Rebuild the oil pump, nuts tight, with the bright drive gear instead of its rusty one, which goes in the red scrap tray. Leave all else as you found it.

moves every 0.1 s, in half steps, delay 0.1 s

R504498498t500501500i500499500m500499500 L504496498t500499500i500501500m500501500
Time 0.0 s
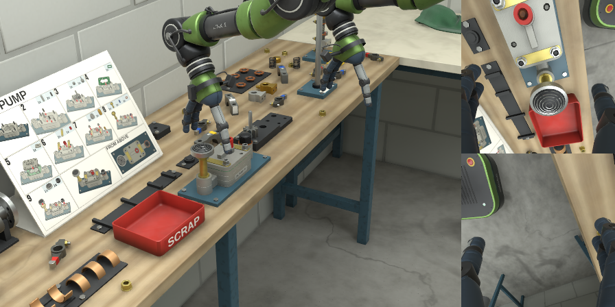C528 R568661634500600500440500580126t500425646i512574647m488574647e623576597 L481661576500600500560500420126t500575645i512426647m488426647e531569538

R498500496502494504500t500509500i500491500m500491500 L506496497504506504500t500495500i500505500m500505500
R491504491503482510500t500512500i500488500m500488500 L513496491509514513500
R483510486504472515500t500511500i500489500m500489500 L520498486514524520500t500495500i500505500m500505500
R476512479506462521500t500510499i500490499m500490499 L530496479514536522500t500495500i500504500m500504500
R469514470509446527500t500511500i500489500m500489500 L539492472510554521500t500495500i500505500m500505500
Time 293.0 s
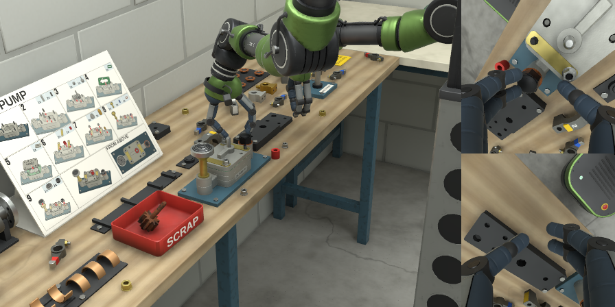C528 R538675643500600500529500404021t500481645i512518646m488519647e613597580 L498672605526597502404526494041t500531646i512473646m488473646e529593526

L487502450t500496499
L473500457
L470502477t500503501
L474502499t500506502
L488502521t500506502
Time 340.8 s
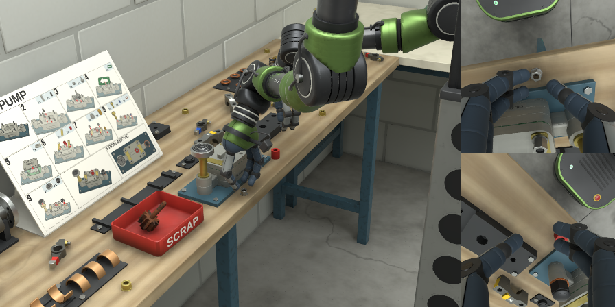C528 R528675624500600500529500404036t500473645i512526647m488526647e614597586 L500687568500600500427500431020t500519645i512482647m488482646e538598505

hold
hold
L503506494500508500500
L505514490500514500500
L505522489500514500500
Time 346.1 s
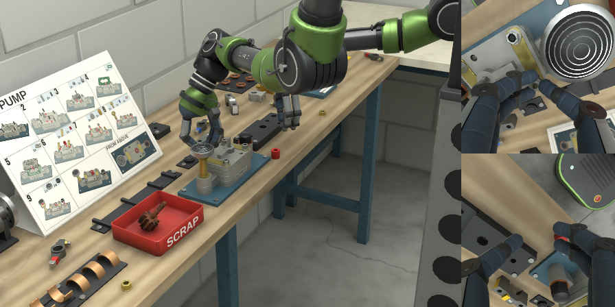C528 R528675624500600500529500404036t500473645i512526647m488526647e615597586 L478671582504600502411505455001t500509645i512491646m488490646e531596514

hold
L500500498
L500502498
L500506498
L500506498
L500508498
L502508498
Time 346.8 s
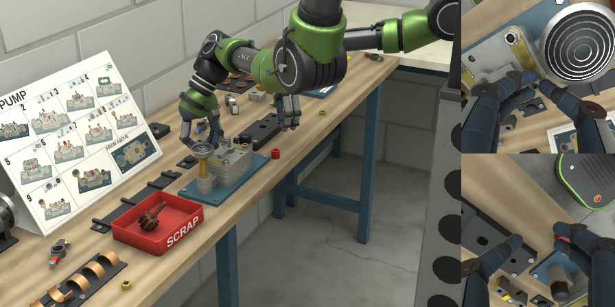C528 R528675624500600500529500404036t500473645i512526647m488526647e615597586 L478672582504600502411505455001t500509645i512491646m488490646e531596515

L502508498
L502506498500506500500
L500504500500534500500
L500502500500564500500
L500500500500590500500
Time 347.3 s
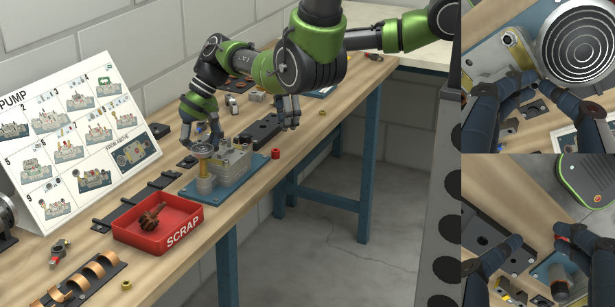C528 R528675624500600500529500404036t500473645i512526647m488526647e615597586 L478674582505600501406505467002t500509645i512491646m488490646e531597513

L502500502500602500500
L502500502500608502500
L502500500500604502500
L502500500502576502500
L500500498502544502500
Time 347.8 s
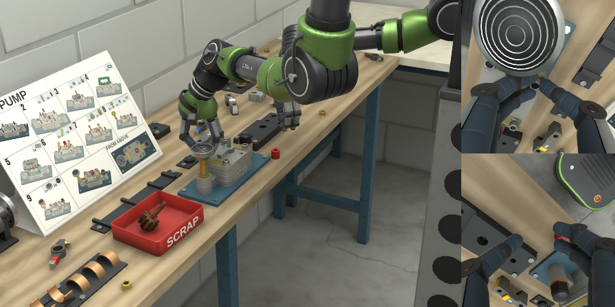C528 R528675624500600500529500404036t500473645i512526647m488526647e615597586 L478674583505600498405505532002t500510645i512491646m488490646e535598506

hold
L500500498
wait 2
Lt500495498i500505498m500505498
Lt500498499i500502499m500502499
Lt500501500i500499500m500499500
Lt500502500i500498500m500498500
Lt500504500i500496500m500496500
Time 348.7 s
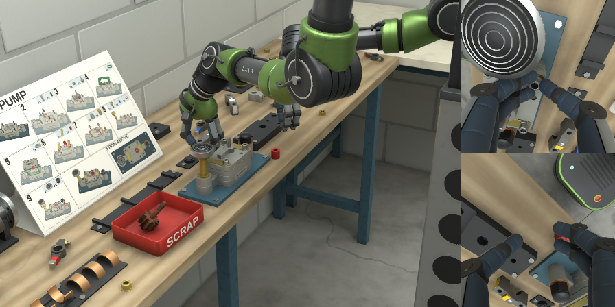C528 R528675624500600500529500404036t500473645i512526647m488526647e615597586 L478674583504600498408505539004t500511645i512490646m488489646e535598505

Lt500505500i500495500m500495500
L502498498t500513500i500487500m500486500
Lt500516500i500484500m500480500
Lm500486500
Lm500493500
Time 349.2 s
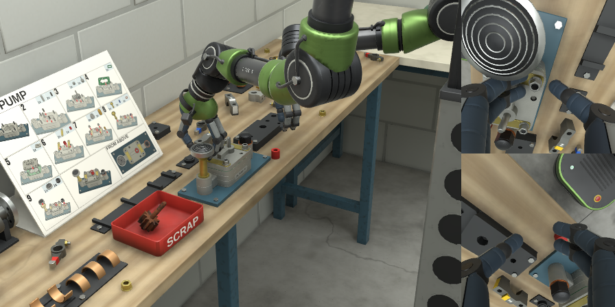C528 R528675624500600500529500404036t500473645i512526647m488526647e615597586 L478674583504600498408504539034t500526645i512475646m488475646e535598505

Lm500496501
Lm500497501
hold
Lm500497501
L504500498498500498500m500498501
L514488502497494492500
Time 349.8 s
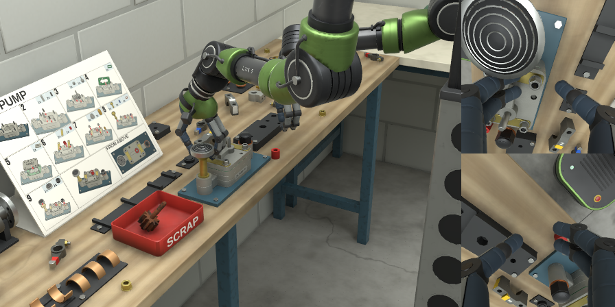C528 R528675624500600500529500404036t500473645i512526647m488526647e615597586 L478673583504600498408505539040t500529645i512472646m488473645e535598505

L525476507494488483500
L539472512491480473500m500499501
L544478517489476469500
L537494512491480473500
L526506505
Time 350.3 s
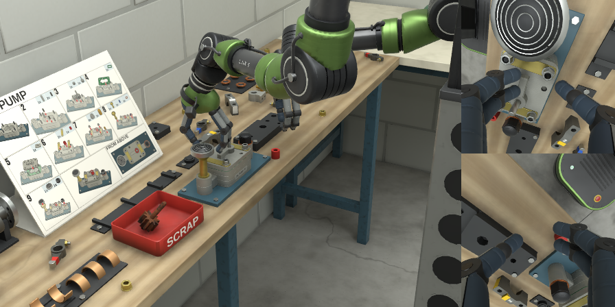C528 R528675624500600500529500404036t500473645i512526647m488526647e615597586 L483670585518598495406519530040t500529645i512472646m488472647e533597510

L524510486
L525508473
L515502459
L497502453
L475504455
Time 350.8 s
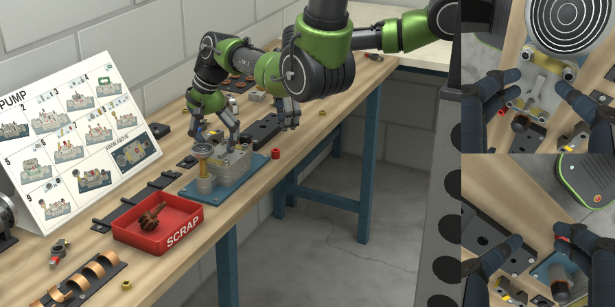C528 R529675624500600500529500404036t500473645i512526647m488526647e615597586 L488671583524597495407524527040t500529645i512472646m488472647e534598507

L460502461t500503501
L461502486
L471500509t500509502
L491500527t500509502
L512500536
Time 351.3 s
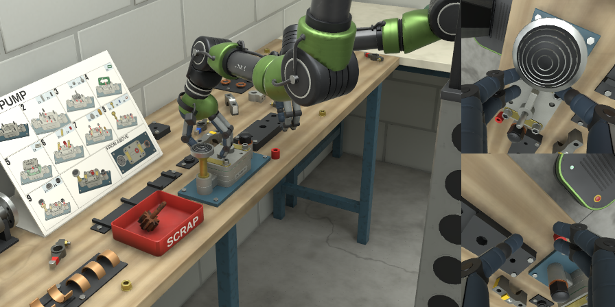C528 R528675624500600500529500404036t500473645i512526647m488526647e614597586 L482672578524597494407525526040t500529646i512472646m488472647e533598508

L531498534
L538498522
L538500502t500497499
L528500483t500495499
L510502467t500494499
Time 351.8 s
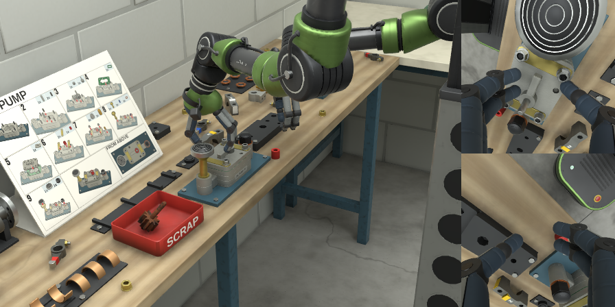C528 R529675624500600500529500404036t500473645i512526647m488526647e615597586 L486671584523597494406524526047t500536647i512472646m488472647e533597509

L490502459t500494499
L470502459
L460502461
L462500482t500505501
L471500505t500508502
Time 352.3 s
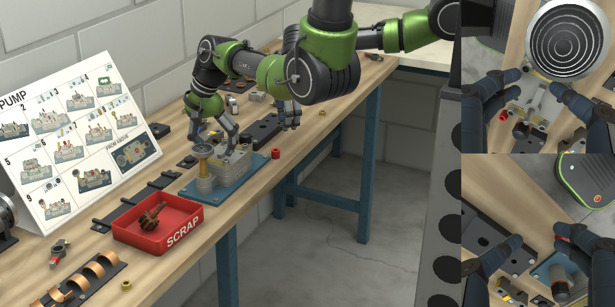C528 R529675624499600500529500404036t500473645i512526647m488526647e615597586 L485672578524597494407525526032t500521644i512472646m488472647e534598506

L491500525t500509502
L512502536t500507501
L530498536t500505501
L540498524
L538498504t500497500
